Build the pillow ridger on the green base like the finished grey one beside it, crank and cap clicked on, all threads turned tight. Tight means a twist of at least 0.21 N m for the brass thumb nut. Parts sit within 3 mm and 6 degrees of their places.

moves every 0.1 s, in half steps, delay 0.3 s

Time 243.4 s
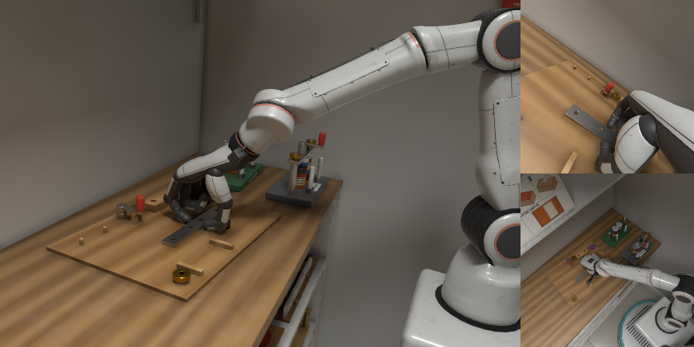C519 R472608461499600501408499540015t524540655i524592656m509562605r486556594l470555585e599501447

Rt501512497i501492497m500500497r500501497l500501497
Rt502518494i503486494m500500495r500500496l501500496
Rt502517494i503485494r500500496l501501496
R503494500t502517494i503484493m500500495r500500496l501501496
R503484500m500500496r500500496l501501496
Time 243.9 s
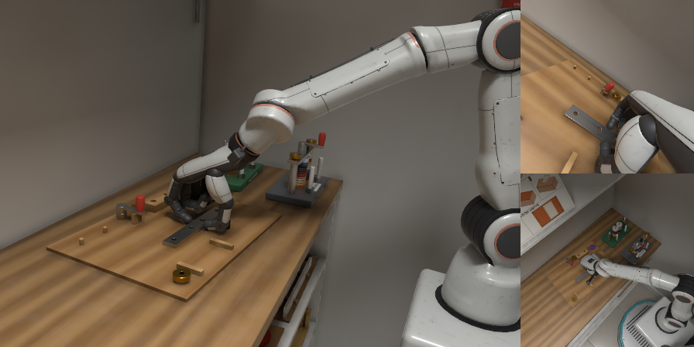C519 R472608461499600501408499540012t524542654i525588655m509562604r486557593l470556584e599501447

R503476500i502484492m500500496r500501496
R503474500t502518492m500500496r500501496l500501497
R501478501m500500496r500501496l500501497
R501486501m500500496r500501496l500501497
R501492501m500501496l500501497
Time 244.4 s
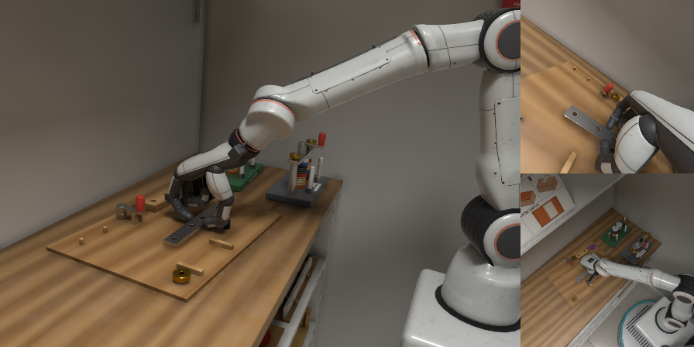C519 R472606461500600500408499540011t524543655i525588656m509562596r486557586l470557578e600501447

Rr500502498
hold
Rm500501499r499502499l500501499
hold
Rr499502499
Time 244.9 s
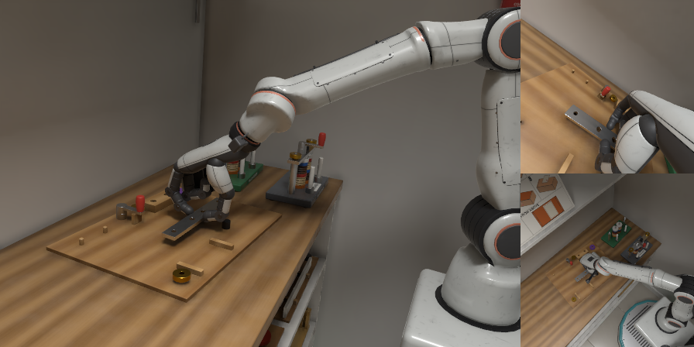C519 R472603461499600501408499540011t525543655i525588656m509563590r486559580l469559573e601501447

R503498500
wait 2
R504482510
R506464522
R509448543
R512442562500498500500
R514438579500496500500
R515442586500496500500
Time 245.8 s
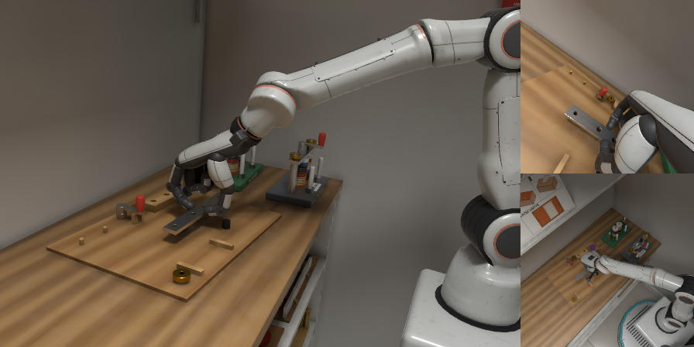C519 R472599463499600501408499540012t525543655i525588656m509564589r485561580l469560572e603500448

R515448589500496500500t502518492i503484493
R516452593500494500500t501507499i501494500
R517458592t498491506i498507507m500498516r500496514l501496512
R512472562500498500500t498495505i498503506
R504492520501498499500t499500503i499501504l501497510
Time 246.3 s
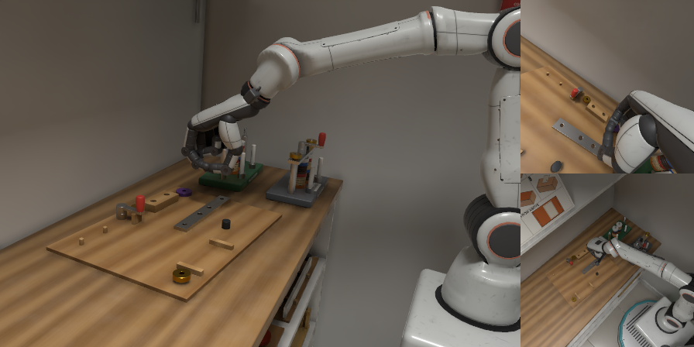C519 R475584484499600500407499537000t526557649i528575649m509564589r485561580l469560572e607500450

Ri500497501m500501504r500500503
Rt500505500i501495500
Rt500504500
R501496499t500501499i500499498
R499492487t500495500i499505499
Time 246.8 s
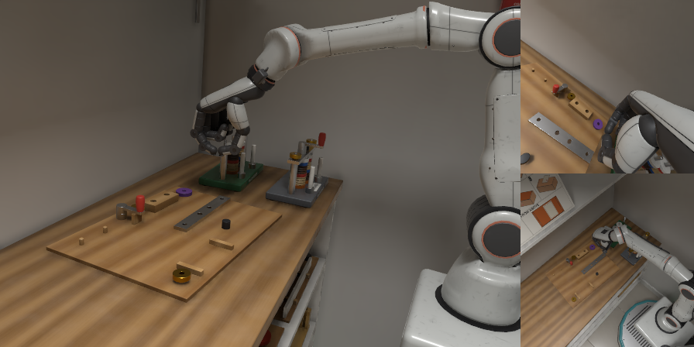C519 R477578497500600500406500534000t525555654i526577657m509561604r486557594l470555585e606500453

R496496471t500486502i498514500
R493524453500502500500t500482501i498518500
R489554443t499486500i498514500
R489578443500504500500i499507500
R492582451
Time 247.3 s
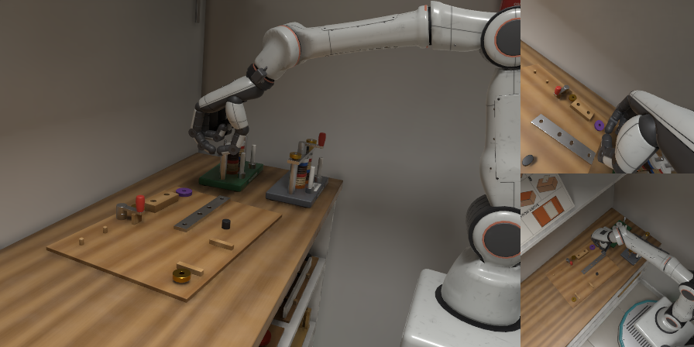C519 R476578493499600501406499534004t524548656i525585656m509562606r486557594l470555585e606500451

R495572464499502501500t500499500
R498552480499502501500
R501532489
R502516496
hold
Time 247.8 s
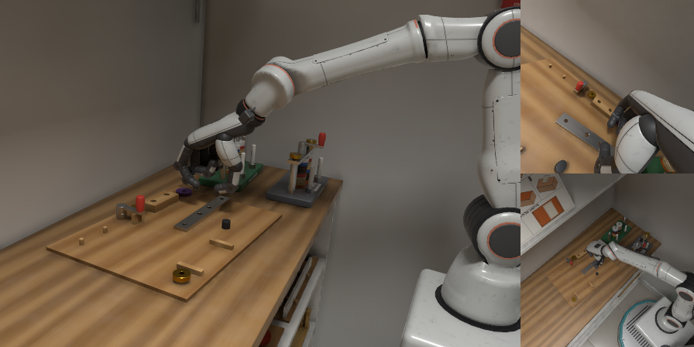C519 R474597480500600501407500537020t523538655i524595656m509562606r486557594l470555585e602501451

hold
hold
hold
hold
hold
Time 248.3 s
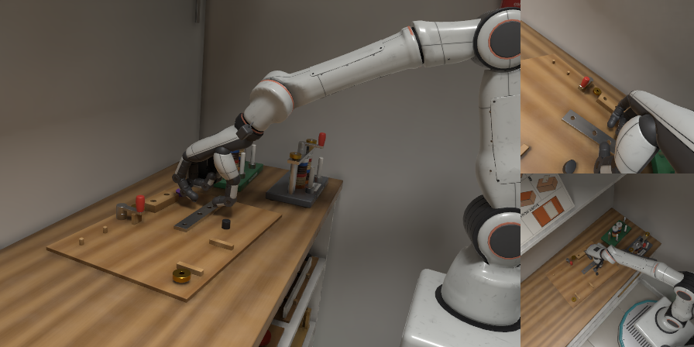C519 R473602479500600500407500537020t524537655i524595656m509562606r486557594l470555585e601501451

hold
R501516501
R501530501
R503532500
R503524500500502500500
R503512500
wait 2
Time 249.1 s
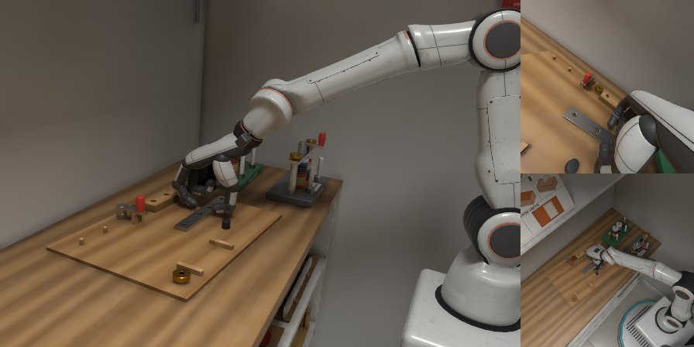C519 R473608479500600500407500538020t524537655i524595656m509562606r486557594l470555585e599502451

Rt501506500i500496501
hold
hold
Rt500497500i501496501
Ri500496501
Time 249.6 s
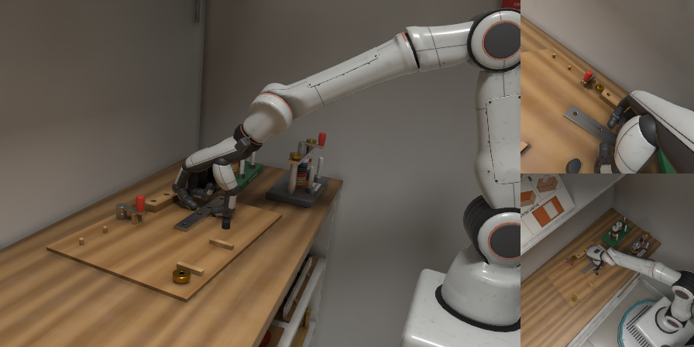C519 R473608479499600500408499538016t524540655i524593656m509562605r486557594l470555585e599502451

Rt500499499i500499500
Rt500505498i500497498m500500497r500501497l501501497
Rt501509497i501494497m500499495r500500496l501501496
Rt500509497i501493497r500500496
R503496500t501509498i501492498m500500495r500500496l501501496
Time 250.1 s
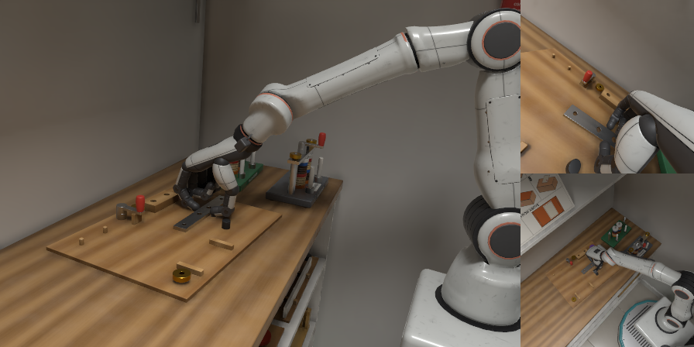C519 R473608479499600500408499538014t524540654i525590656m509562605r486557594l470555585e599502451

R508494506m500500495r500500496
R517494519t501509497i501491497r500501496l501501497
R528494529t501510496i502490496m500500496r500501496l500501497
R535496530t501511496m500500496r500501496l500501497
R541498531
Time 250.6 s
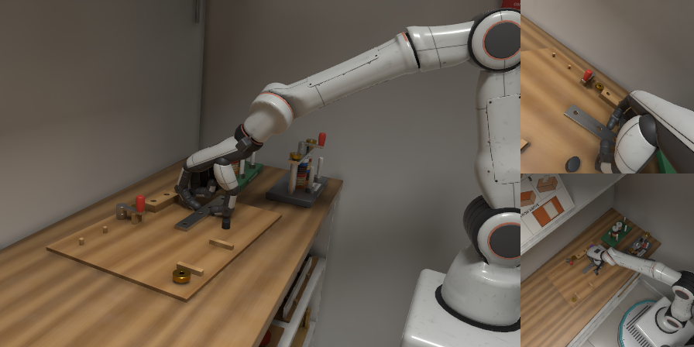C519 R474608480500600500408500538011t525543654i525588656m509561597r486557587l470557578e599501451

R541496528m500501496r500501496l500501497
R541498531
R536498535
R532498539m500502498r499502499
R527498543
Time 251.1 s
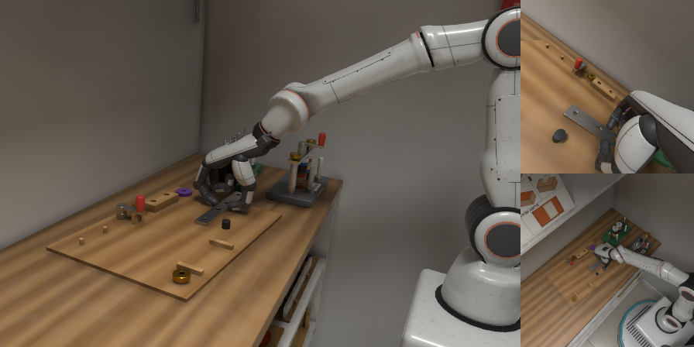C519 R484607488499600500408500538011t525543655i525588656m509562591r486559581l469559574e606500451

R523498541
R520498541
R518498535
R514500525
R509500513t500505498i500495498
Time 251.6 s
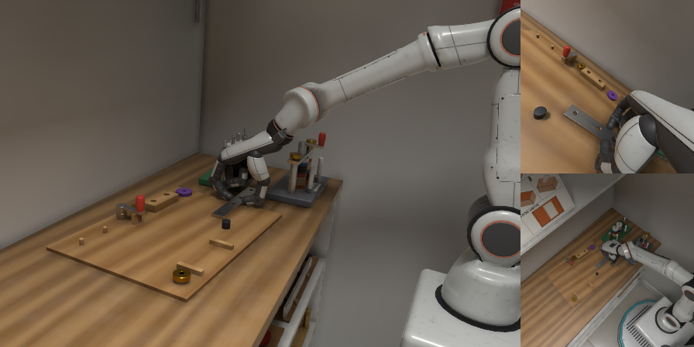C519 R492607500500600500408500538012t525543655i525588656m509564589r486560580l469559573e609499452

Rt500499500i500499500
Ri500501500
Rt500498500i500502500
R501498499t500498500i500503500
Rt500497500i500503500
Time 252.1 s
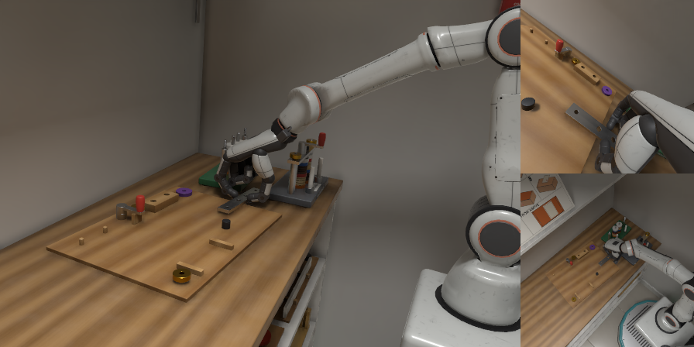C519 R494608504500600500408500538013t525542655i525588656m509564589r486560580l469559573e609499453

Rt500496500i500505500m500498506r500499502l500499502
Ri499504500m500497510r500497509l501496505
Rm500498512r500498508l501497507
Rt499500500m500500509r500499505l501499504
Rm500501506r500500503l500500502
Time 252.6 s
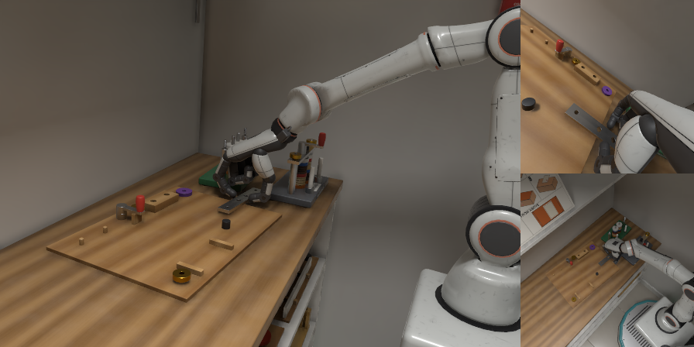C519 R494608504500600500408500538019t524538655i525594656m509563592r486559582l469558574e609499452

Rr500500503l500500502
Rm500500502r500500503
R501496501r500500503l501500502
Rr500500503l501500502
Rl501500503
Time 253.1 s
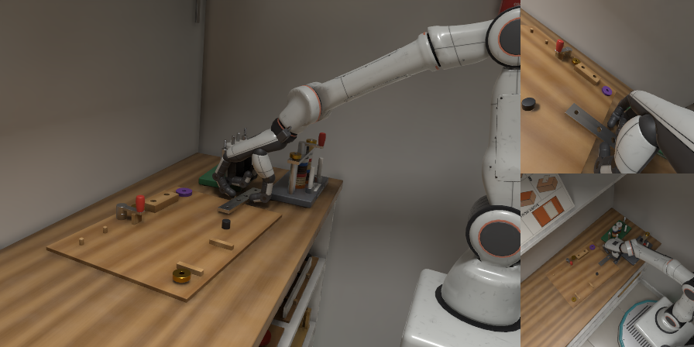C519 R494608504500600500408500538020t524538655i524595656m509562604r486557590l469556581e609499453

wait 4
R501498499
hold
hold
hold
R501504499
R501510499
R501510499
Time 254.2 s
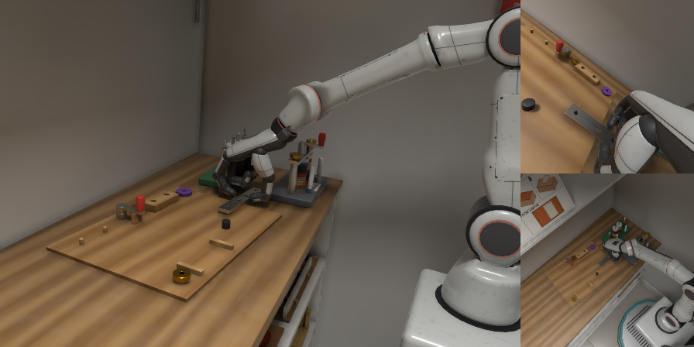C519 R494607504500600500408500538020t524538655i524595656m509562605r486558594l470556584e610499452

R500506500
R501504499
hold
hold
Rt500503500i500498500
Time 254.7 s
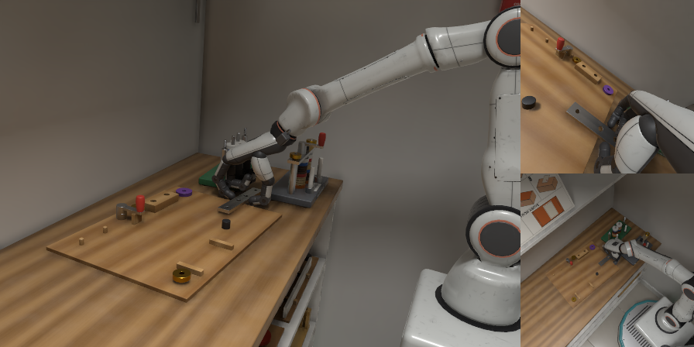C519 R493609504500600500408500538020t524538655i524595656m509562605r486558594l470556584e609500453

Rt501505500i501495500
R501498501
Ri500495500
Rt500497500i500495501
Rt500500499i500497499r500500499
Rt501508496i502492496m500500496r500500496l500500497
